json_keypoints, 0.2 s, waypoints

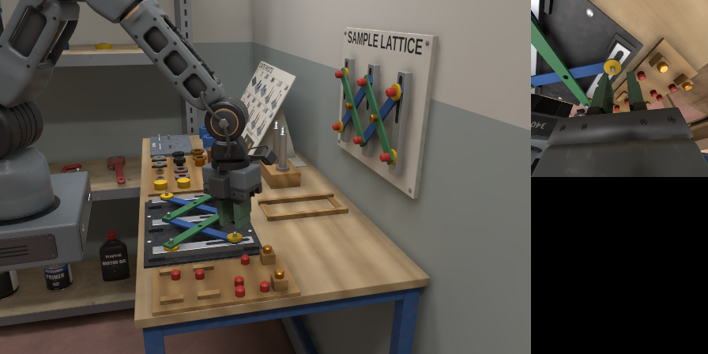R 460 -161 74, 4 -4 -100, 67 -74 6, 24. Base. Camera 298 -921 440, 26 90 -34, 96 -28 0
{"arm": {"points": [455.3, -156.4, 193.5, 445.1, -145.2, 72.4, 474.7, -177.7, 74.9]}, "base": [0.0, 0.0, 0.000]}

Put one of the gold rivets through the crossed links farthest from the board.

{"arm": {"points": [483.6, -192.3, 191.6, 470.6, -178.7, 71.0, 500.2, -211.3, 72.2]}}
